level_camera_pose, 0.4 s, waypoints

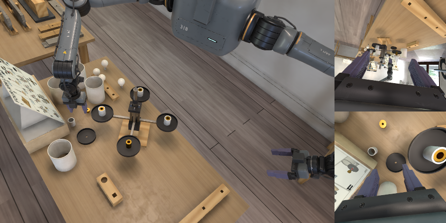R -322 951 739, 0 100 10, 100 0 1, 56. L 519 796 430, -71 62 34, -43 0 -90, 94. Base. Camera 1145, 10 77 63, 99 -12 0
R420738435500600510600500501056 L630699357429562534457500410094 B500500500

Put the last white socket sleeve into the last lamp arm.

R406760443502600502581500442056
